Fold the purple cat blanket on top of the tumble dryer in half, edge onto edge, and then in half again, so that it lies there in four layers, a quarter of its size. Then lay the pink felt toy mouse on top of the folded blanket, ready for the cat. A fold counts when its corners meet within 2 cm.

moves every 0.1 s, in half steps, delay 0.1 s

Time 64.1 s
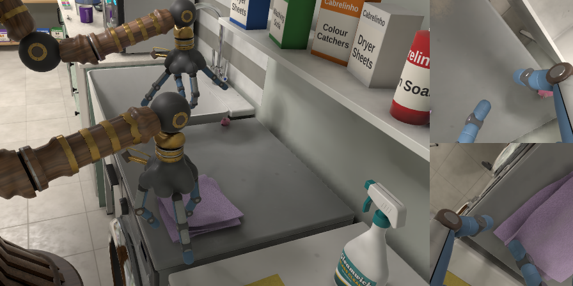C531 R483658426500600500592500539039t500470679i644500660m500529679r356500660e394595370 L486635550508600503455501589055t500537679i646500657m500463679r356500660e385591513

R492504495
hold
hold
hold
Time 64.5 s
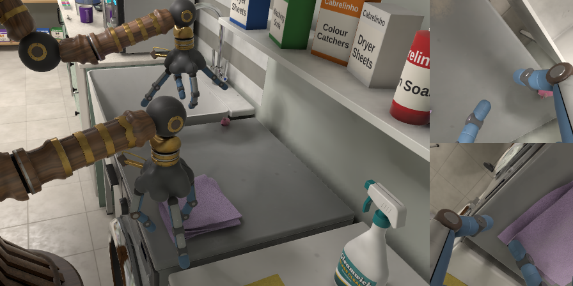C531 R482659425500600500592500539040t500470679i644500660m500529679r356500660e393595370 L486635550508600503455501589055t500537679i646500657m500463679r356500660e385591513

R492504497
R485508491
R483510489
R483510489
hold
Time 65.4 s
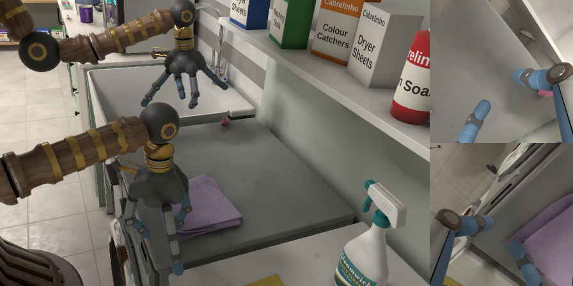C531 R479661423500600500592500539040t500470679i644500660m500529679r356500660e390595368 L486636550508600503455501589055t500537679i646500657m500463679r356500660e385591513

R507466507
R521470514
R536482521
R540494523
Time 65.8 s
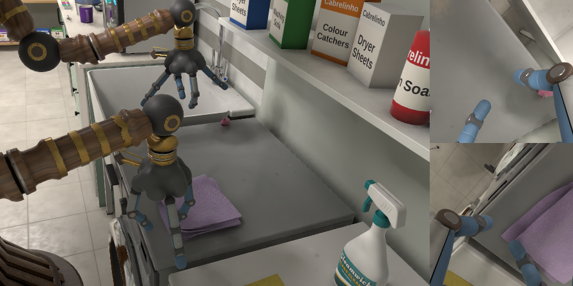C531 R482656425500600501592500538040t500470679i644500660m500529679r356500660e395595371 L486635550508600503455501589055t500537679i646500657m500463679r356500660e385591513

R534502521
R517508513
R502510504
R496512498
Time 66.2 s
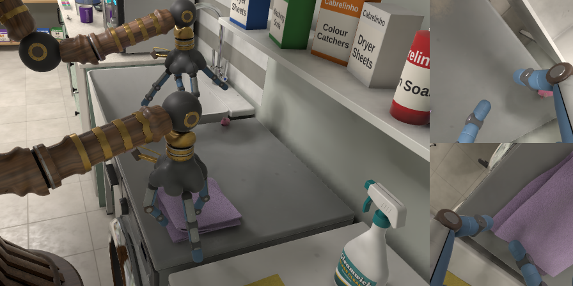C531 R489657428499600501592501538040t500470679i644500660m500529679r356500660e400595374 L486636550508600503455501589055t500537679i646500657m500463679r356500660e385591513

R494512499
R492510497
R490508495
R485506493
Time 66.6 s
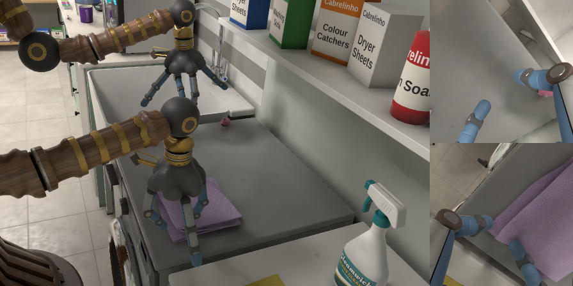C531 R488660428500600501592500538040t500470679i644500660m500529679r356500660e398596373 L486635550508600503455501589055t500537679i646500657m500463679r356500660e385591513

R485504493
R485502493
R485502493
hold
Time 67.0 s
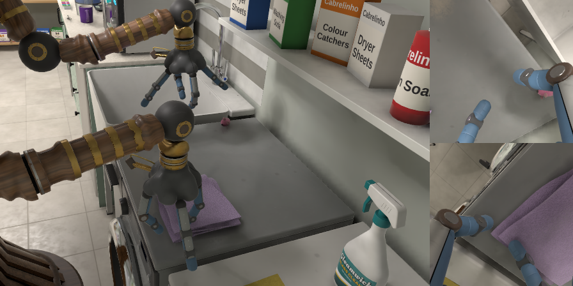C531 R485661426500600501592500538040t500470679i644500660m500529679r356500660e395596372 L486635550508600503455501589055t500537679i646500657m500463679r356500660e385591513

hold
hold
R494498497
R489498493
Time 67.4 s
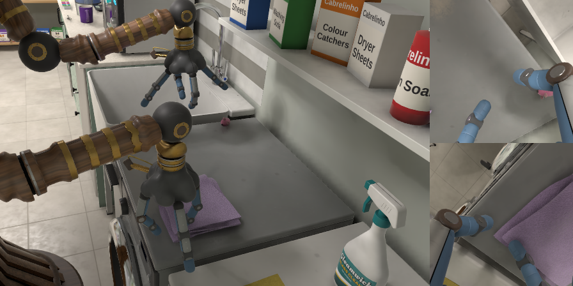C531 R485662426500600501592500538040t500470679i644500660m500529679r356500660e394596372 L486636550508600503455501589055t500537679i646500657m500463679r356500660e385591513

R489498493498498500500
R490496495
R492486497
R496472498e509494493
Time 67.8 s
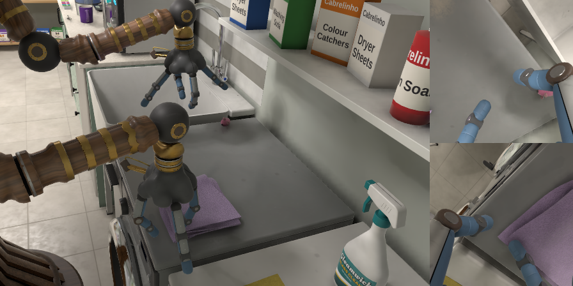C531 R483661424500600500592500539040t500470679i644500660m500529679r356500660e393596371 L486635550508600503455501589055t500537679i646500657m500463679r356500660e385591513

R498462500e513492493
R498462502
R498476500
R498490500
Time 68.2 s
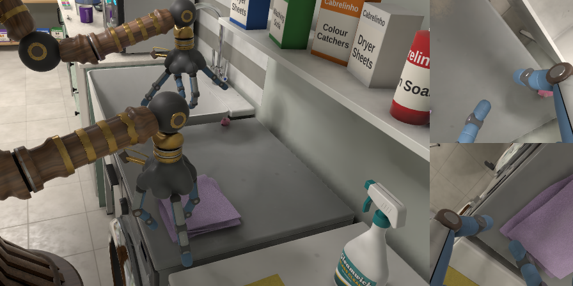C531 R483654424500600500592500539040t500470679i644500660m500529679r356500660e395594369 L486635550508600503455501589055t500537679i646500657m500463679r356500660e385591513

hold
hold
R516498505504500496500
R539498511507500489500
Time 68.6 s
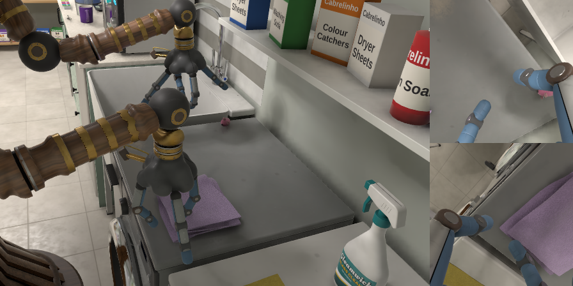C531 R485654424501600501592499539040t500470679i644500660m500529679r356500660e395594370 L486635550508600503455501589055t500537679i646500657m500463679r356500660e385591513

R559500513509500485500
R571500514510500481500
R582500517512502479500
R590500518514502477500
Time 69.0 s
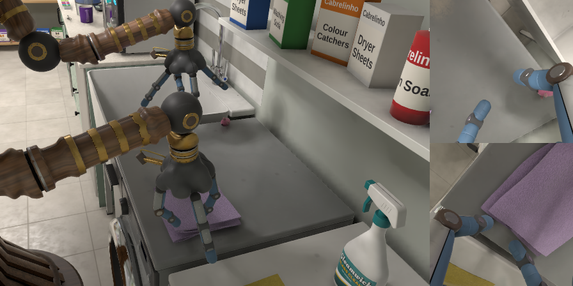C531 R503654428514599509591483538040t500470679i644500660m500529679r356500660e400594372 L486635550508600503455501589055t500537679i646500657m500463679r356500660e385591513

R596500520516500475500
R598498520516500473500
R594500518514502473500
R584504517512502475500
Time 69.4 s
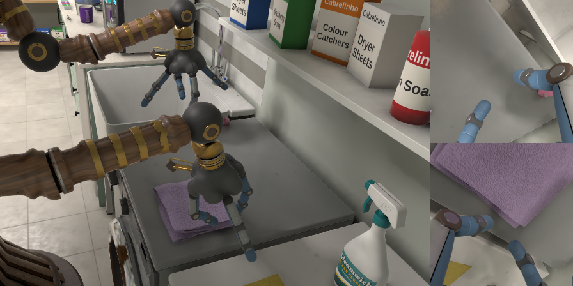C531 R522655432529594519587466535040t500470679i644500660m500529679r356500660e407593374 L486635550508600503455501589055t500537679i646500657m500463679r356500660e385591513

R561518515510502481500
R537532511507502487500
R517536509
R504530504
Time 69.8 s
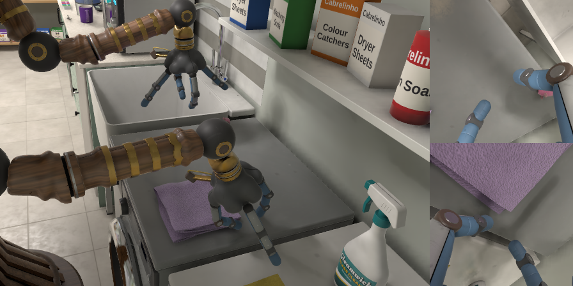C531 R533661434537590523585457532040t500470679i644500660m500529679r356500660e411593377 L486635550508600503455501589055t500537679i646500657m500463679r356500660e384591513

R498516502
R496504502
R496500500500500498500
hold
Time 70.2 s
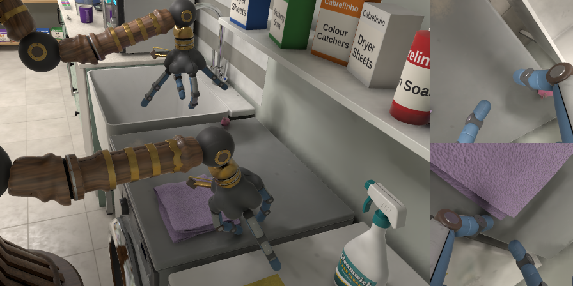C531 R533663434538590523584456532040t500470679i644500660m500529679r356500660e410594378 L486635550508600503455501589055t500537679i646500657m500463679r356500660e384591513

hold
R497496506
R495496512
R493498515
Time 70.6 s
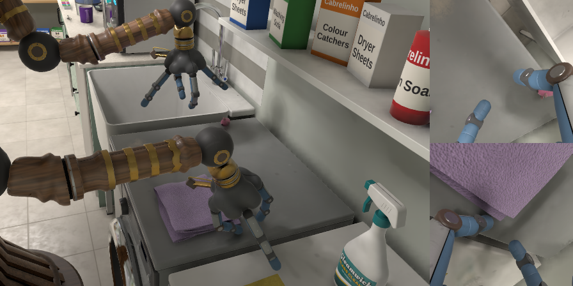C531 R533663436538590523584456532040t500470679i644500660m500529679r356500660e410594378 L486635550508600503455501589055t500537679i646500657m500463679r356500660e385591513

R493498515
R495498514
R495498512
hold
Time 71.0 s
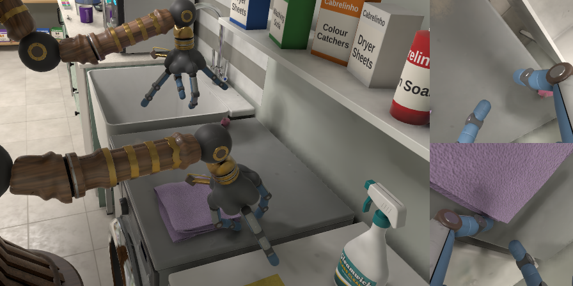C531 R532663439538590523584456532040t500470679i644500660m500529679r356500660e410594379 L486635550508600503455501589055t500537679i646500657m500463679r356500660e385591513

hold
hold
hold
hold
R501494490
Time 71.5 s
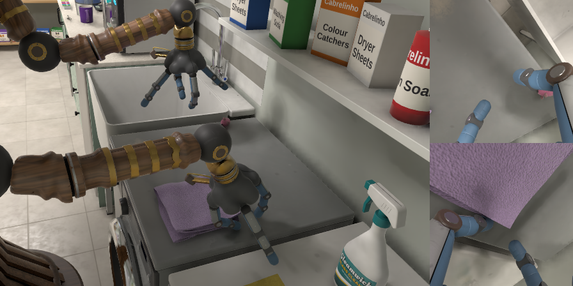C531 R532663439538590523584456532040t500470679i644500660m500529679r356500660e410594379 L486635550508600503455501589055t500537679i646500657m500463679r356500660e385591513

R506488477
R502472476
R494458482
R491450489e499496490
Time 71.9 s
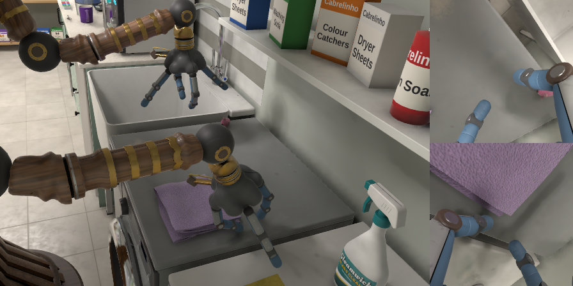C531 R533659434538590523584456532040t500470679i644500660m500529679r356500660e410593376 L486636550508600503455501589055t500537679i646500657m500463679r356500660e385591513

R491454491
R494472497
R496488498
hold
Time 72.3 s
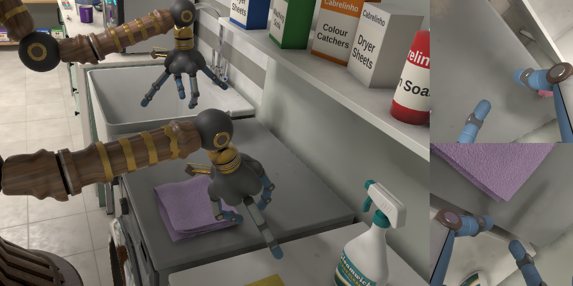C531 R532652433538590523584456532040t500470679i644500660m500529679r356500660e409593375 L486635550508600503455501589055t500537679i646500657m500463679r356500660e385591513

R498498500
Lt500501500
Lt500511503i495500504m500490503r502500501
Lt500530506i484500512m500467506r513500509
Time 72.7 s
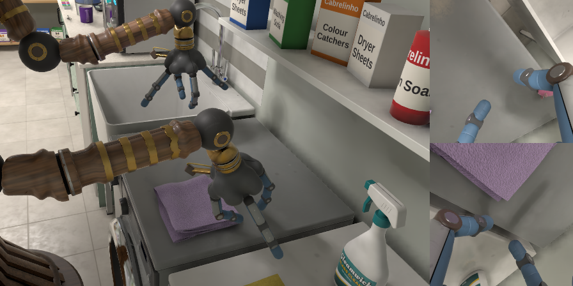C531 R532652433538590523584456532040t500470679i644500660m500529679r356500660e409593375 L486635550508600503455501589059t500540679i645500658m500461680r357500661e385591513

Lt500554504i472500518m500443503r520500513
Lt500559497i470500517m500440496r522500512
Lt500539495i478500511m500458493r514500506
Lt500520495i489500505
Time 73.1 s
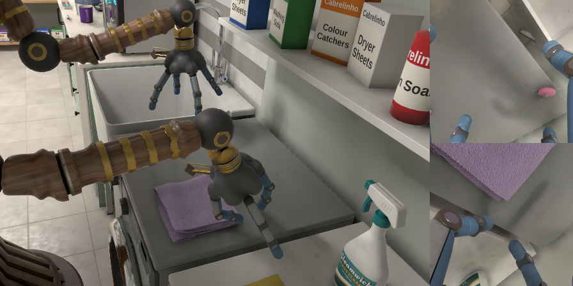C531 R532652433538590523584456532040t500470679i644500660m500529679r356500660e409593375 L486635550508600503455501589187t500604681i614500677m500397681r385500678e385591513

Lt500508498r506500501
Lr504500501
R496496498500498500500 Lt500495500i497500500m500502500r505500501
R489494487496488500500 L504502506502500498500t500486500i492500500m500508500r509500500
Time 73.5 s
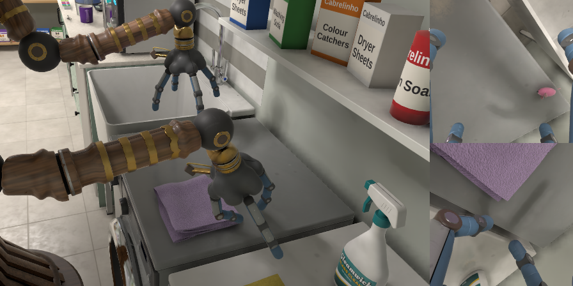C531 R532652433538590523584456532040t500470679i644500660m500529679r356500660e409592374 L486635550508600503455501589195t500610679i609500679m500391679r390500679e385591513

R483490471492478503500 L511504511502500496500i489500500m500512500r512500500
R479488464490472503500 L515506515501500494500t500492499i489500500m500511500r511500500
R479486464490470503500 L518510519501500492500t500495500i489500500m500511500r511500500
R477486464490470505500 L522512522501500492500t500495500i489500500m500511500r511500500
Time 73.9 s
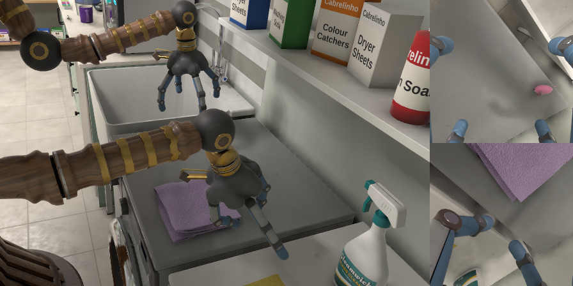C531 R527650424531592524575461553040t500470679i644500660m500529679r356500660e410588366 L490638554512599505455501589168t500595679i593500679m500407679r407500679e385590515

R477486464492468505500 L526512524501500492500t500495500i489500500m500511500r511500500e516490503
R479488464492468505500 L528512524501500490500t500494500i489500500m500511500r511500500
R479488462492468505500 L530514526501500488500t500493500i489500500m500512500r511500500
R477486462494468503500 L533516529501500488500t500492500i489500500m500512500r511500500
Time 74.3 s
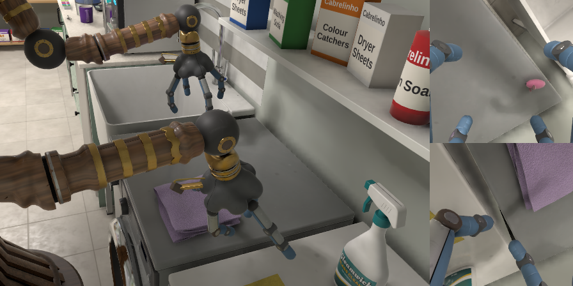C531 R523648417523594524563466570040t500470679i644500660m500529679r356500660e411581357 L497641558518598505455504589149t500588679i582500679m500419679r419500679e388589516

R477486464494468503500 L535516531501498488500t500492500i489500500m500512500r511500500
R477486464494468504500 L535516533503498488500t500491500i489500500m500512500r511500500
R479486464496468504500 L537518531503500488500t500491500i488500500m500512500r512500500
R479488464496468504500 L535518531503500488500t500491500i488500500m500512500r512500500
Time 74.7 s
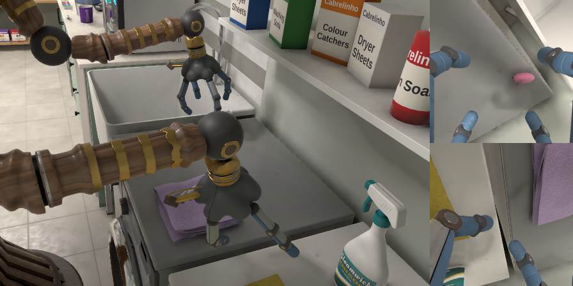C531 R518645409515595526544470585040t500470679i644500660m500529679r356500660e411575350 L506645565526596507455506589124t500577679i568500679m500434679r432500679e392587520

R479488462496468502500e506476477 L533516529503500488500t500491500i488500500m500512500r512500500
R477486462498468502500 L528514526501500488500t500489500i488500500m500512500r513500500
R477486464498468504500 L526512522501498488500t500488500i487500500m500511500r512500500
R479486464498468502500 L524510522501498490500t500488500i494500500m500506500r506500500e515488507
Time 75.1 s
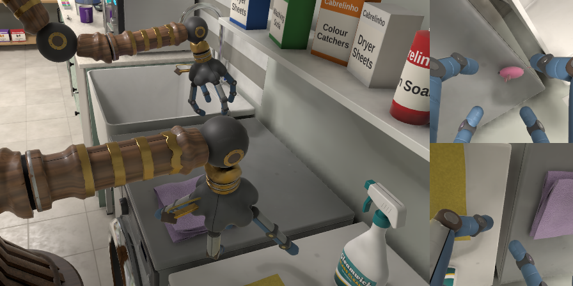C531 R514643401507596526522473594040t500470679i644500660m500529679r356500660e411569344 L513648571533594508455509589096t500564679i553500679m500448679r447500679e394586523

R479488464500468502500 L522508520501500492500t500487500i495500500m500504500r505500500e517486507
R479488464500468504500 L517508517501500494500t500495499i498500499r502500499
R479488466500470502500e505488494 L513506513501500494500t500494498i489500497m500510497r511500497
R484490479500480502500e502500502 L507502509t500497500i499500500m500501500r501500500
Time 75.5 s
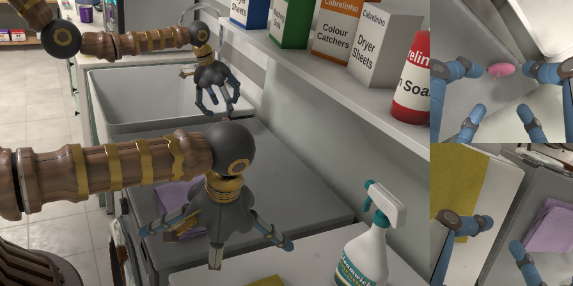C531 R510641392499596527499473596040t500470679i644500660m500529679r356500660e411565340 L518651574537592508455510589080t500553678i547500678m500453679r453500678e396584524

R492496495 Lt500496501
Lt500500501i503500501m500497501r497500501
Lt500498500i502500500m500498500r498500500
L498500500t500497500i498500500m500502500r502500500
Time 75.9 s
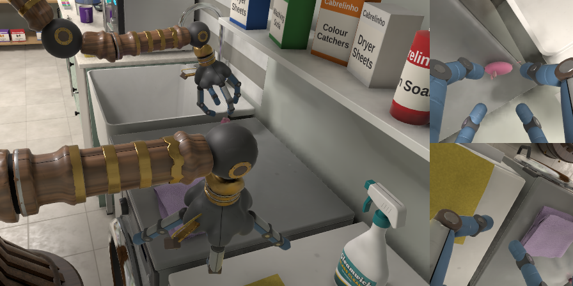C531 R509641392498596527497473596040t500470679i644500660m500529679r356500660e411565340 L518651575538592509456510589077t500550679i547500679m500453679r453500679e396584524

L502514502497500512500t500494500i496500500m500504500r504500500
L506530505494500525500t500495500
L511542507494500527500t500494498i492500498m500507498r508500498
L509548507496502522500t500498500i499500500m500501500r501500500
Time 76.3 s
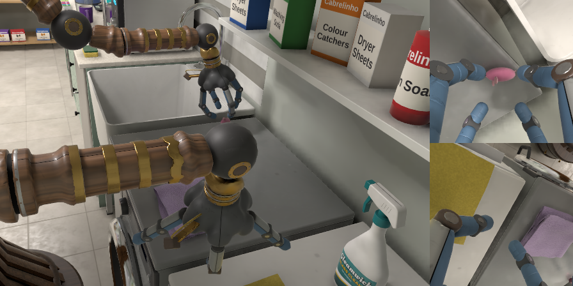C531 R509641392498596527497473596040t500470679i644500660m500529679r356500660e411565340 L520657575525597506454507589066t500543679i543500678m500457678r457500678e407574531

L504538506497502514500
L500526502i502500501
L498512498
hold
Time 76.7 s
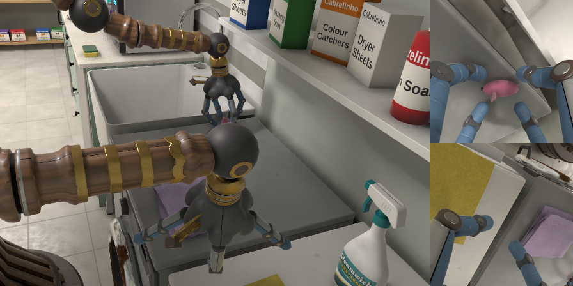C531 R509641392498596527497473596040t500470679i644500660m500529679r356500660e411565340 L521664576518598504455505589066t500543679i543500679m500457679r457500679e413567538

L496496500
hold
Lt500497500i498500500m500502500r502500500
L496500502t500495500i495500500m500504500r504500500
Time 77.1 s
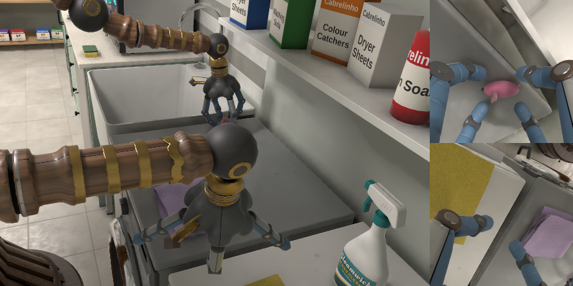C531 R509641392498596527497473596040t500470679i644500660m500529679r356500660e411565340 L521664576519598504455505589065t500542679i543500679m500458679r457500679e413567538

L494500503t500495500m500504500r504500500
L494500501t500495500i495500500m500504500r505500500
Lt500495500i495500500m500504500r504500500
L496500500t500495500i495500500m500504500r505500500
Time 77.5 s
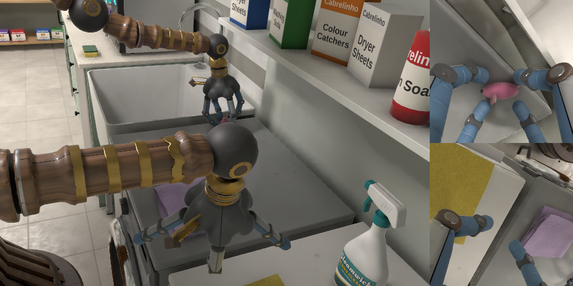C531 R509641392498596527497473596040t500470679i644500660m500529679r356500660e411565340 L521665576519598504455505589052t500535679i536500679m500463679r463500679e413567538

L496500500t500495500i495500500m500504500r505500500
L496500500t500495500i495500500m500504500r505500500
L496500500t500495500i495500500m500505500r505500500
Lt500495500i495500500m500505500r505500500
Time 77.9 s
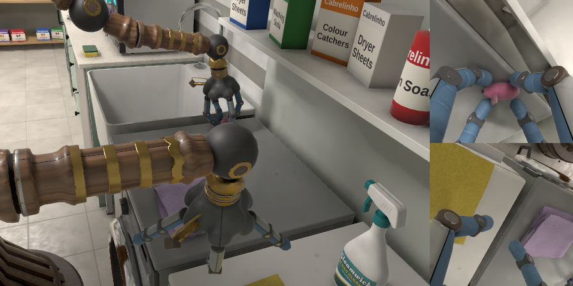C531 R509641392498596527497473596040t500470679i644500660m500529679r356500660e411565340 L521665576519598504455505589042t500529679i531500679m500467679r468500679e413567538

L496500500t500495500i495500500m500505500r505500500
L496502500t500494500i495500500m500501500r505500500
Lt500499500i501500500r502500500
Lt500494496i493500496m500509496r508500496
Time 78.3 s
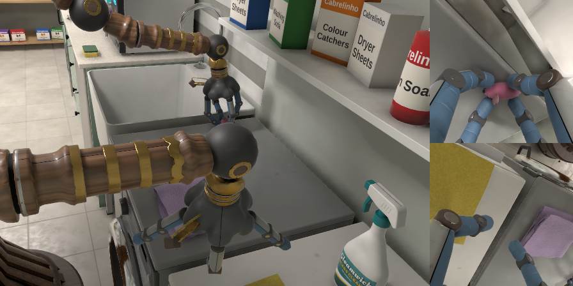C531 R509641392498596527497473596040t500470679i644500660m500529679r356500660e411565340 L521665576519598504455505589037t500525680i528500679m500469679r472500680e413567538

Lt500489494i485500492m500518492r516500492
Lt500484491i478500488m500524488r522500488
Li479500490m500522489
Lt500487493i481499490r520500489
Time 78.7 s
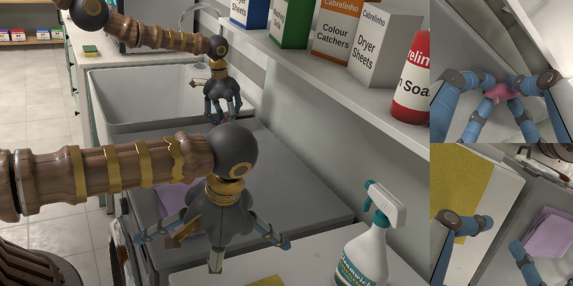C531 R509641392498596527497473596040t500470679i644500660m500529679r356500660e411565340 L521666576519598504455505589031t500523678i525500677m499472678r474500678e413567538

hold
L494496501m501519490
L493482493503500494500i483500491m502518491r519498490
L492462483505500488500
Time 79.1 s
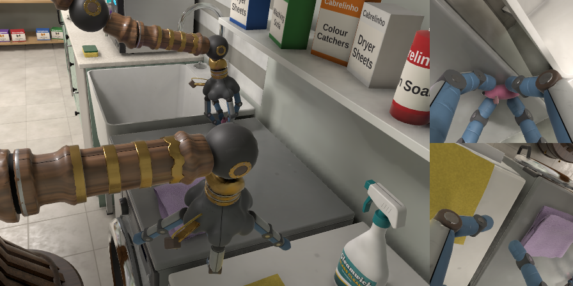C531 R509641392498596527497473596040t500470679i644500660m500529679r356500660e411565340 L520664575522597506455505589027t500521677i524499677m499475677r476501677e411570536

L487452463505498488500
L485450445505498490500e460540437
L482462425i489497495r514500492e467528439
L480474411500500500500i490496495
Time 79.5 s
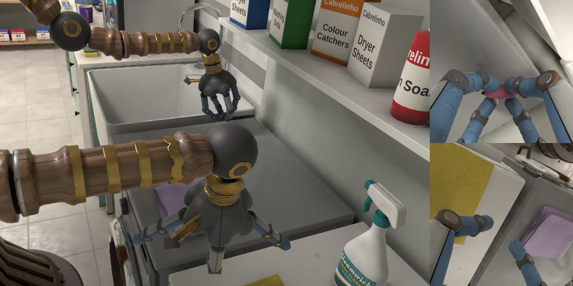C531 R509641391498596527497473596040t500470679i644500660m500529679r356500660e411565340 L518655564527596509454505589025t500520677i519503675m500475677r478499676e401580522

L482480403498502504500r514501492
L479484401497502506500i489495495
L479484399497500506500
L477484400497500506500
